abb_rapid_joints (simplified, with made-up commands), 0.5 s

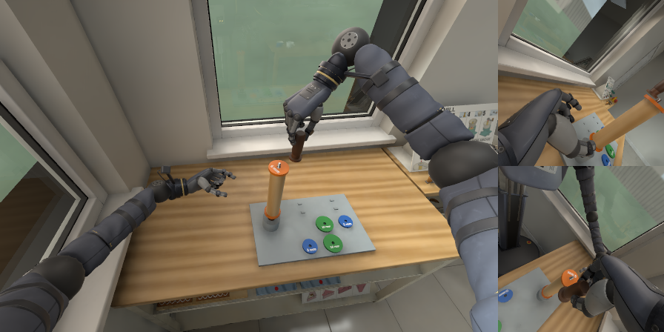R joints 82 31 -57 71 110 -104 -69, 551 -153 405, 1 0 -100, -43 90 0, 12, tips 15 27 124, 15 64 125, 7 45 62, -10 42 56, -22 42 51. L joints 40 28 -51 61 139 -49 -17, 585 47 191, -34 -93 -17, -94 34 0, 43, tips 15 -7 124, 15 -86 125, 6 -44 74, -10 -40 66, -21 -39 60. Torso joints 771. Base. Camera 132 -4 725, 71 -3 -70, -5 -100 0
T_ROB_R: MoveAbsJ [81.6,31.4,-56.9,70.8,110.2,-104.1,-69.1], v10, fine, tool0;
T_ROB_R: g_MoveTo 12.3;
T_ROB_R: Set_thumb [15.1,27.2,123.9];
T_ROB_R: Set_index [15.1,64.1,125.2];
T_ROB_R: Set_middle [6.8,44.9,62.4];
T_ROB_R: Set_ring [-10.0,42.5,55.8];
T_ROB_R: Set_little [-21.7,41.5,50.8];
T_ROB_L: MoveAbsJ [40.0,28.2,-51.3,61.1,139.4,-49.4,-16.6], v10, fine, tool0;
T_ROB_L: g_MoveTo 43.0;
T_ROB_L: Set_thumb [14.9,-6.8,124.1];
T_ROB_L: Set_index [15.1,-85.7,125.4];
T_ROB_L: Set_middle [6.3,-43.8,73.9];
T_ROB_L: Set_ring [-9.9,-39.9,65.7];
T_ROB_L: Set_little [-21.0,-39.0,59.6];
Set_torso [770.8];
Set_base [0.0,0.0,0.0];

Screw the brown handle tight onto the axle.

T_ROB_R: MoveAbsJ [88.0,26.3,-65.6,69.6,118.1,-104.4,-73.5], v150, fine, tool0;
T_ROB_R: g_MoveTo 0.0;
T_ROB_R: Set_thumb [17.0,46.8,118.0];
T_ROB_R: Set_index [18.1,46.0,118.9];
T_ROB_R: Set_ring [-10.3,41.9,56.0];
T_ROB_R: Set_little [-21.2,41.3,51.3];
T_ROB_L: MoveAbsJ [40.0,28.0,-51.4,60.8,139.3,-49.5,-16.7], v10, fine, tool0;
T_ROB_L: g_MoveTo 42.9;
T_ROB_L: Set_thumb [14.8,-6.6,124.1];
T_ROB_L: Set_index [15.2,-85.6,125.4];
T_ROB_L: Set_middle [6.3,-43.9,73.2];
T_ROB_L: Set_ring [-9.9,-39.9,65.5];
T_ROB_L: Set_little [-20.7,-38.9,59.7];
Set_torso [772.0];
Set_base [-0.2,0.0,0.0];
